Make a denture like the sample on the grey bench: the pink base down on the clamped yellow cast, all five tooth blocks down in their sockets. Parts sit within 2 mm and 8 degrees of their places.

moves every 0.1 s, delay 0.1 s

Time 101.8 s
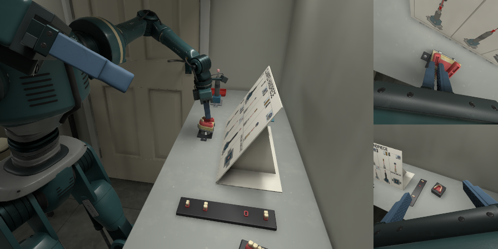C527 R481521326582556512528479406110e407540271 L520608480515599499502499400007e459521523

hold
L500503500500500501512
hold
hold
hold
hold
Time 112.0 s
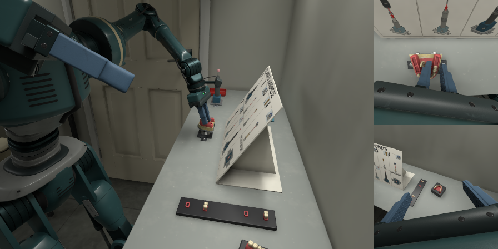C527 R481521326582556512528479406110e407540271 L517609470527595486456499410019e458515523

hold
hold
hold
L500494500
L500488500
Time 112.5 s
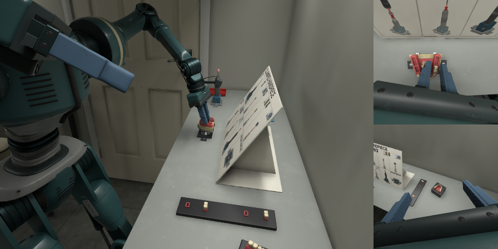C527 R481521326582556512528479406110e407540271 L517609470527595486456499410019e458515523

L501487502504502499500
L503491505508504497500
L506496508512505496500
L508500510514506496500
L508502509512505497500
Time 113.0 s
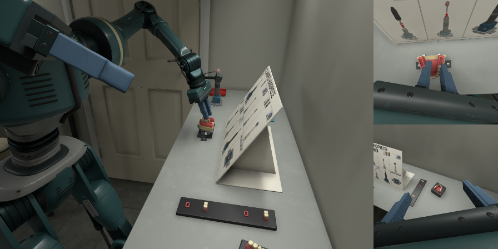C527 R481521326582556512528479406110e407540271 L519604473531595496451513414019e457513522

L507501507509504498500
L504500504505502498500
L501501501502501499500
hold
hold
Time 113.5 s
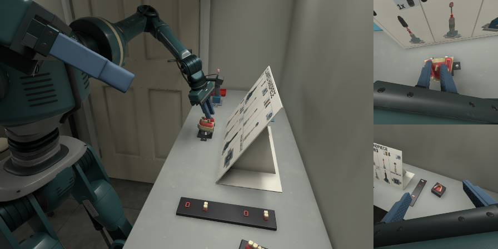C527 R481521326582556512528479406110e407540271 L521604475534594505447524419019e459517522

L500503500500500500493
L499507500
L499509500
L500508499501500500500
L500507499
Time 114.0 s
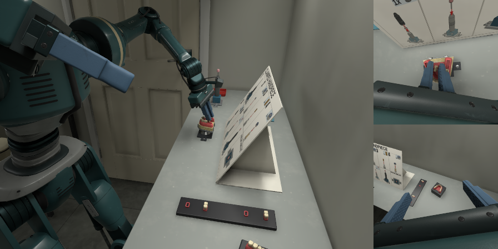C527 R481521326582556512528479406110e407540271 L521607475534594505447524419012e460518522

L500506500
L500504501
hold
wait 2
L500500500500500500488
hold
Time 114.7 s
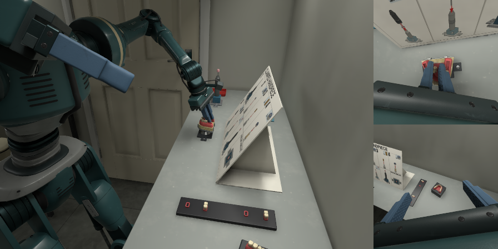C527 R481521326582556512528479406110e407540271 L521609475534594506447524419012e461521522

hold
hold
hold
hold
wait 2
L500493500
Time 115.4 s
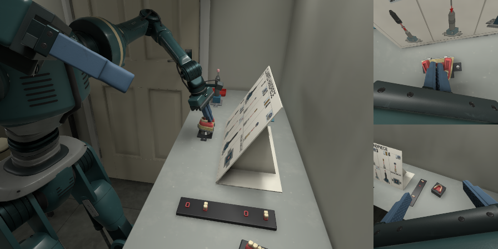C527 R481521326582556512528479406110e407540271 L521609475534594506447524419003e461521522

L499485499
L498476495
L495472488
L490480474501501499500
L485493461503502498500
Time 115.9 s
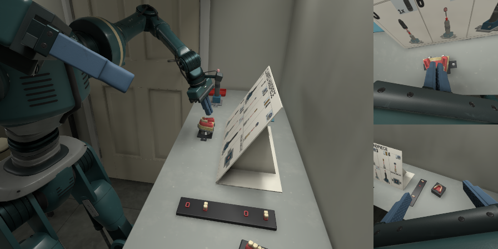C527 R481521326582556512528479406110e407540271 L520599472534594506447525419003e459516522

L483502454505503496500
L482506453506503495500
L482509454506503495500
L483511455506503495500
L483512455507503495500e529568454
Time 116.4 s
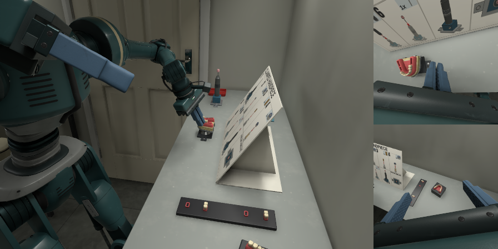C527 R481521326582556512528479406110e407540271 L510601448542590512445536425003e470548517

L482512456507503495500e532547450
L485509462506503496500e530527455
L488508469504502497500e528508463
L490507473503502497500e534488466
L490507472503502497500e541474460
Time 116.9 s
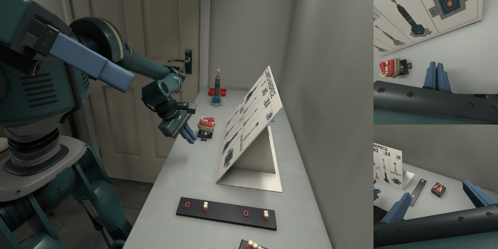C527 R481521326582556512528479406110e407540271 L502606429550585518445547431003e485570494

L489508469504502497500e543469449
L488509467505502497500e537471440
L487513466506502497500e527480435
L486518466506503497500e516491435
L489523474e507497451
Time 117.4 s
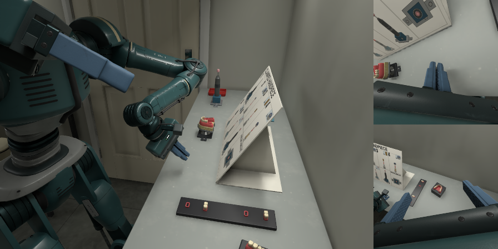C527 R481521326582556512528479406110e407540271 L496612412556579524445557438003e504557466

L495525485501501499500e502499471
L499520495e501498486
L499512499e501497493
L499506499e501496495
L500503499e502494496
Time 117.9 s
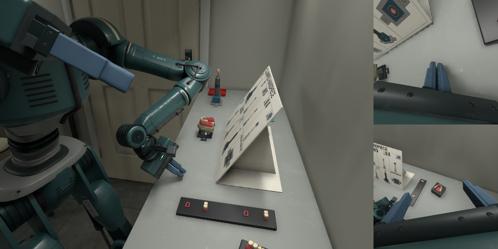C527 R481521326582556512528479406110e407540271 L493621407557578525445559440003e506556450

L500502500e501496497
hold
hold
hold
L500501500e501497498
L501503500e501495496
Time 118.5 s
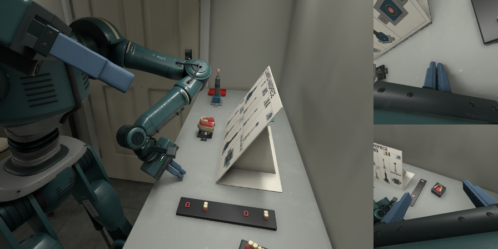C527 R481521326582556512528479406110e407540271 L493622407557578524445559440003e506554449

hold
hold
hold
L500500500500500500512
hold
hold
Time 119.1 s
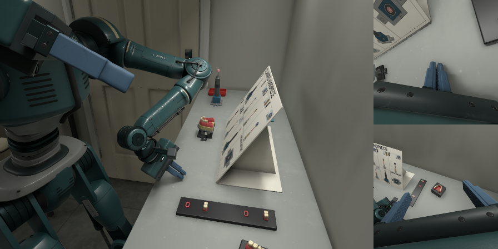C527 R481521326582556512528479406110e407540271 L493623407557578525445559440006e507553448

hold
hold
hold
L497501496e501498496
L495500494e501496491
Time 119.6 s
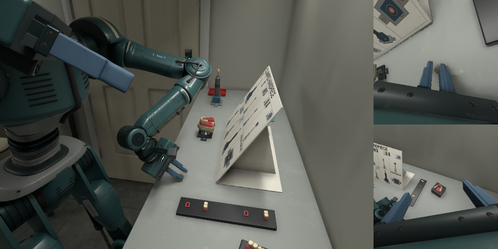C527 R481521326582556512528479406110e407540271 L494622407558578525446560441014e507553448

L493499492e500498489
L492498492499500501500e499501491
L494493494499502503500e501496498
L497490497499505506500
L499491498498509509500
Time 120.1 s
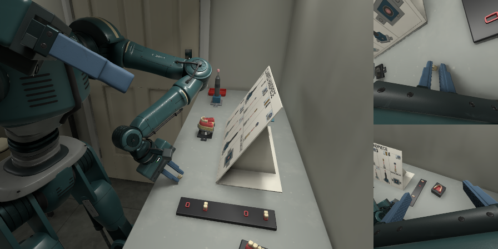C527 R481521326582556512528479406110e407540271 L490621404556579524444558441015e507552444

L499495499498512512500
L500496499497513513500
L500497500497513512500
L500497501496514512500
L500498501496514512500
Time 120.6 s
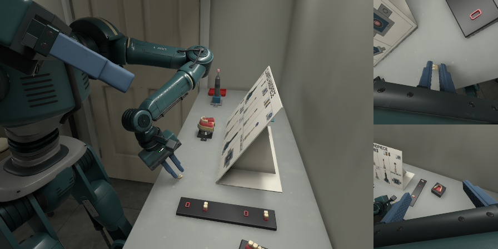C527 R481521326582556512528479406110e407540271 L490618403545589511425544451015e509544456

L501499502496514511500
L502499502495514511500
L502500503494514511500
L502500504494515510500
L502500505494515510500
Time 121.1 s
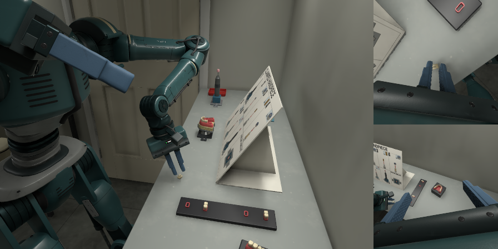C527 R481521326582556512528479406110e407540271 L490617404526596495408523470015e506539473

L502500504494515510500e489491529
L503500504493515509500e488492528
L503500504492515508500e487496525
L502500505492515508500e487497524
L502500505491515508500e488496520
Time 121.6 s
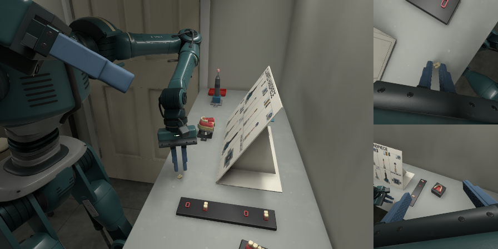C527 R481521326582556512528479406110e407540271 L492616406504597477400503497015e500535488

L502499505491515508500e488498519
L501499505490514507500
L502499504490514507500
L502500505489515507500
L502499504488515506500
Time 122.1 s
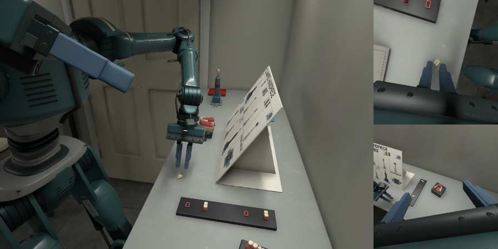C527 R481521326582556512528479406110e407540271 L493616408483591462403492523015e494535498

L501499504488514505500
L500499503488513505500
L500500502487513505500
L500501502486513505500
L500502502486513505500
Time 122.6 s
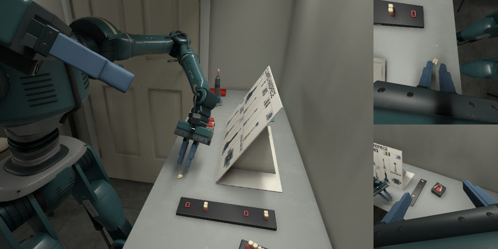C527 R481521326582556512528479406110e407540271 L494615410464578449412491547015e491539502

L499503501486512504500
L498503500486511504500
L498503499488509503500
L499502499491507502500
L499501500495504501500
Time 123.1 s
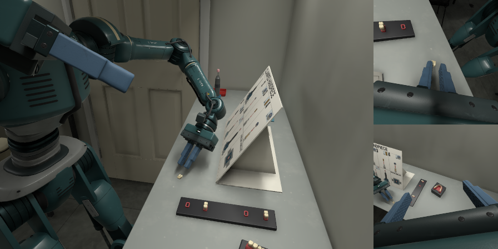C527 R481521326582556512528479406110e407540271 L494617411448562441424498565015e491546500

hold
hold
hold
L498505495500501500508
L497509491500503500500
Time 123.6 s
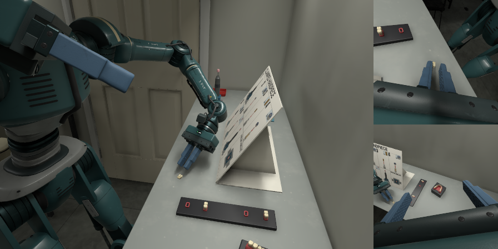C527 R481521326582556512528479406110e407540271 L494617411445559440426500568016e491547500

L496510490
L496508493501501500500
L496508496
L497507497
L498504497
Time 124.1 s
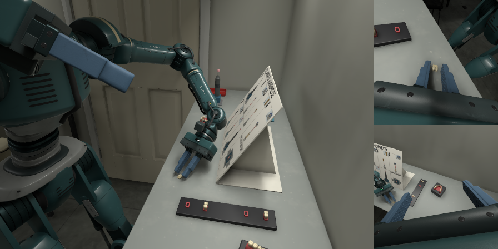C527 R481521326582556512528479406110e407540271 L491622407444559442428500570023e493550496

hold
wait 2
L499501501
L499502501
hold
hold
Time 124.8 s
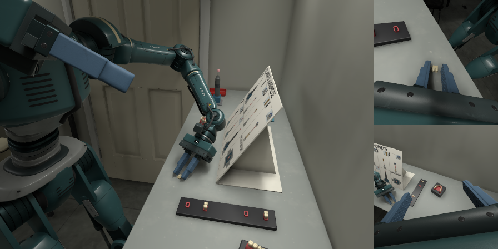C527 R481521326582556512528479406110e407540271 L491623406444559442428500570023e493550495

L499501500500500500477
hold
hold
hold
hold
hold
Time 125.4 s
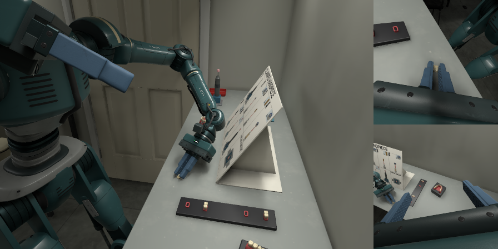C527 R481521326582556512528479406110e407540271 L491623406444559442428500570012e493550496

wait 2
L500498500
L500495500501500499500e502493500
L501494501505500496500
L502496501509500492500
L502498501513500489500
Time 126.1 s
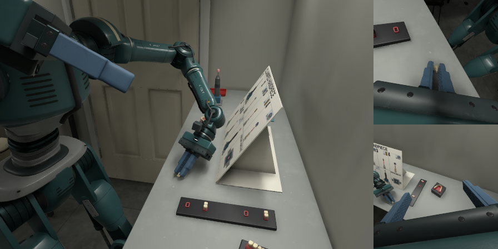C527 R481521326582556512528479406110e407540271 L491621407446564445428500570012e494548496

L501498501515500488500
L501498501515500488500
L501499500515500488500
L501499500516500487500
L501499499516500487500
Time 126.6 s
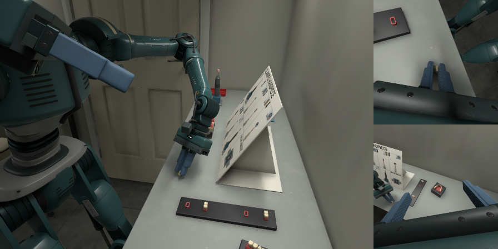C527 R481521326582556512528479406110e407540271 L491620407462585464428497570012e497540493

L501499498515500487500
L500500498515500488500e515485473
L500500498515499487500
L500500498515499487500
L500500498514500487500
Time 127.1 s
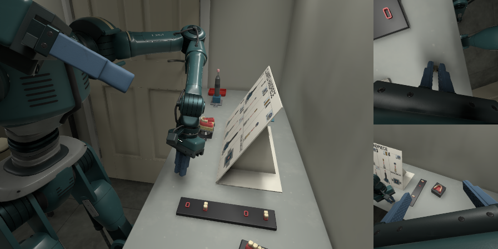C527 R481521326582556512528479406110e407540271 L491620406484598490427495569012e504532480

L500500499514500487500
L500500499515500487500
L501501500515499487500
L502502500514499487500e505494458
L502503501514500488500
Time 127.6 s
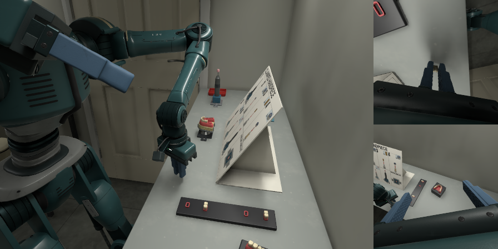C527 R481521326582556512528479406110e407540271 L491621406507598516426495567012e509528461

L501503501512500489500
L501504501509500491500
L501505501505500495500
L500505500
L500503500
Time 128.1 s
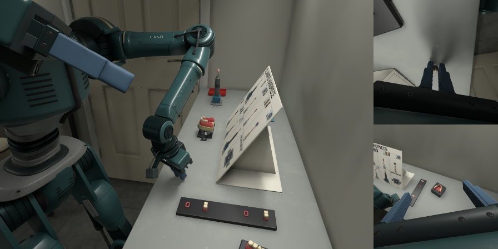C527 R481521326582556512528479406110e407540271 L492623407522592531425495566012e509529444

hold
hold
L500500500500500500511
hold
hold
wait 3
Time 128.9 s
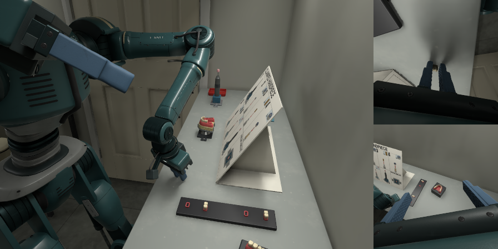C527 R481521326582556512528479406110e407540271 L492624407522592531425495567019e509529444

hold
hold
L500494500
L499489500
L500488500498496499500
L499491499495491498500
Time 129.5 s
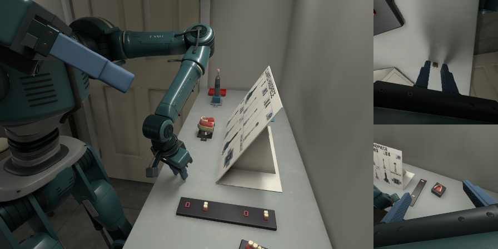C527 R481521326582556512528479406110e407540271 L492621407522592531426495567023e509528445

L500495499492487496500
L500497499491486495500
L500498499490485495500
L501499499490484496500
L501499499490483496500
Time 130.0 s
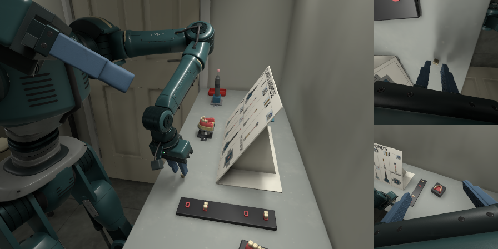C527 R481521326582556512528479406110e407540271 L492618406522595524413508548023e509527450

L500499500491484496500
L500499500491484497500
L500499500490484497500
L501500500490483497500
L501500500490484498500
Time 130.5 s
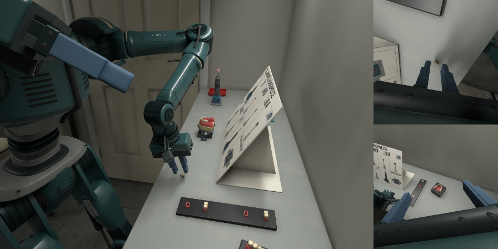C527 R481521326582556512528479406110e407540271 L492618406522597514403519517023e509529458

L501500500490484498500e498502513
L501500500490483499500
L501500500490483499500
L501500501490484499500
L501500501490484500500
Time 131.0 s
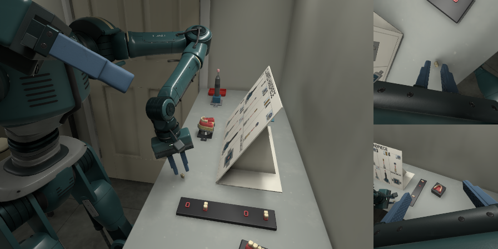C527 R481521326582556512528479406110e407540271 L492618406522598504404522483023e508531466

L501500501491483500500
L501500501491483500500
L501500501490484501500
L501500501490484501500
L501500501490484502500
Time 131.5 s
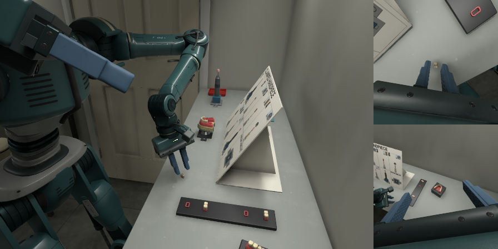C527 R481521326582556512528479406110e407540271 L493617406521597493414516452023e506535475

L501500501490484502500
L501501501491484502500e494505514
L501500500493487502500
L501500500494490502500
hold
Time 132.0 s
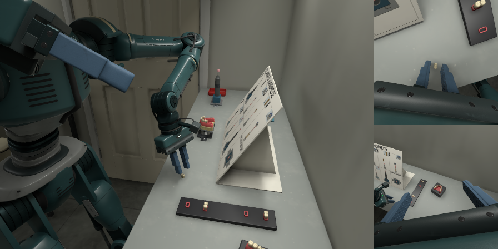C527 R481521326582556512528479406110e407540271 L493617406521597484431503428023e503538483

L500500501499498500500
hold
hold
L500506499500502500496
L500512498500503500500
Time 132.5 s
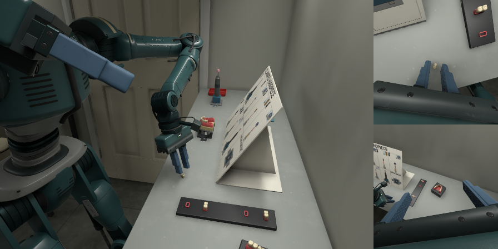C527 R481521326582556512528479406110e407540271 L494617406521596482435500424023e502539484

L499514499
L500511500
L500506500
hold
hold
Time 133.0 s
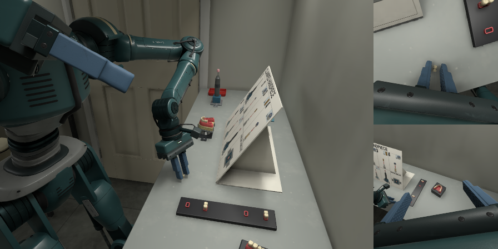C527 R481521326582556512528479406110e407540271 L493623406520596482433500426019e502542483

hold
L500500500500500500481
hold
hold
hold
hold
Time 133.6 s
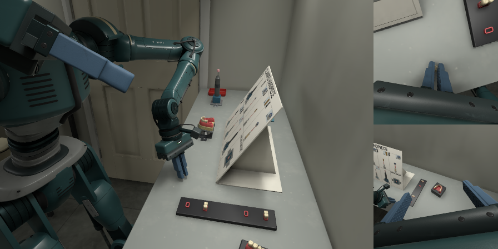C527 R481521326582556512528479406110e407540271 L493623406520596482433500426007e502542483

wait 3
L500495500
L500487500500499500500e501490501
L501475502500495500500
L501466505500491501500
L504461515500487501500
L508463526500484501500
